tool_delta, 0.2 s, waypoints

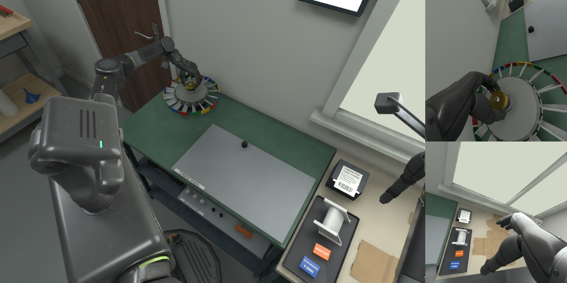R 346 403 202, 0 100 0, 87 0 50, 96, tips 15 -12 123, 21 106 124, 4 106 125, -13 107 122, -28 104 102. L -121 812 955, -1 100 0, -100 -1 10, 44, tips 15 -17 125, 24 -76 126, 6 -77 126, -10 -43 56, -21 -41 51. Base. Camera 943, -1 80 59, 100 1 0

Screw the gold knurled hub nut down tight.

R500499499 L501501500501499459508t500505500i500496500m500496500r500501502l501502503
